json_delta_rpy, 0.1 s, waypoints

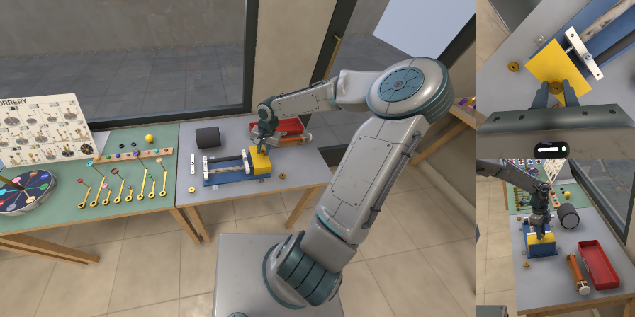R 504 55 105, 0 0 -100, 39 92 0, 26. Base. Camera 0 152 695, 62 2 -79, 2 -100 0

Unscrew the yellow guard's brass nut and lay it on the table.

{"arm": {"position": {"x": -17.8, "y": -57.5, "z": 1.1}, "rotation": {"roll": 0.0, "pitch": 0.0, "yaw": -24.0}, "grip": 0.00}, "base": {"forward": 0.5, "left": 0.0, "turn_left": 0.0}}
